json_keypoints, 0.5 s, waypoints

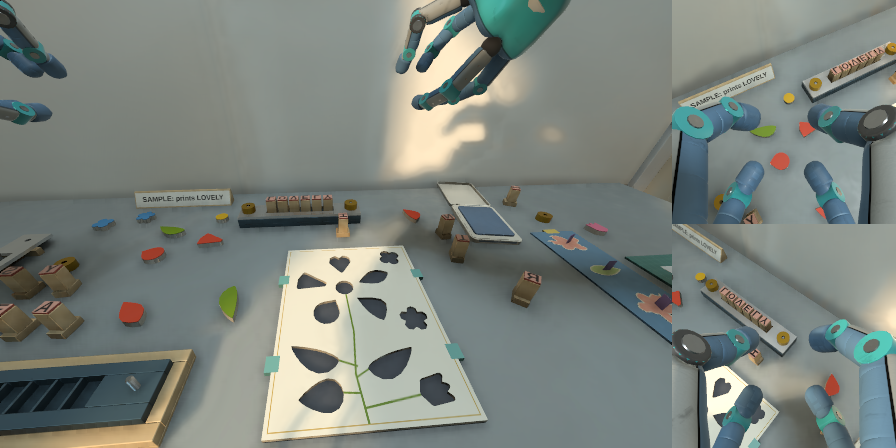R 476 -179 244, 65 41 -64, 1 -85 -53, 47, tips 0 -30 123, 30 0 123, 0 30 123, -31 0 123. L 479 225 241, 65 -42 -64, -2 -84 54, 45, tips 0 30 122, 29 0 122, 0 -29 122, -29 0 122. Base. Head -10 33. Camera 163 -16 259, 82 -15 -55, -18 -98 0
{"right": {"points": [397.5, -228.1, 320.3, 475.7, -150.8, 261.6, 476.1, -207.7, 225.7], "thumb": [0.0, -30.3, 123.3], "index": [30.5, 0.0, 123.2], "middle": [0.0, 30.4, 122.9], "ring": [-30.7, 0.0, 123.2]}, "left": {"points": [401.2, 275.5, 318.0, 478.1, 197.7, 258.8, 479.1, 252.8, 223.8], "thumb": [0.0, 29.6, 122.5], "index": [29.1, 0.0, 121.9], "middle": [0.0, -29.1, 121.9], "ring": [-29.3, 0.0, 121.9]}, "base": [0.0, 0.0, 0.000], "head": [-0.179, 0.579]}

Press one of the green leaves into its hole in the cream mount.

{"right": {"points": [464.9, -254.6, 275.7, 492.0, -172.4, 186.6, 509.8, -229.3, 162.6], "thumb": [0.0, -28.7, 123.3], "index": [28.9, 0.0, 123.2], "middle": [0.0, 28.9, 122.9], "ring": [-29.1, 0.0, 123.2]}, "left": {"points": [480.6, 275.1, 276.0, 499.7, 189.5, 187.7, 523.3, 246.2, 162.7], "thumb": [0.0, 30.1, 123.5], "index": [29.9, 0.0, 123.0], "middle": [0.0, -30.0, 123.0], "ring": [-29.4, 0.0, 123.1]}, "base": [0.5, 0.0, 0.000]}
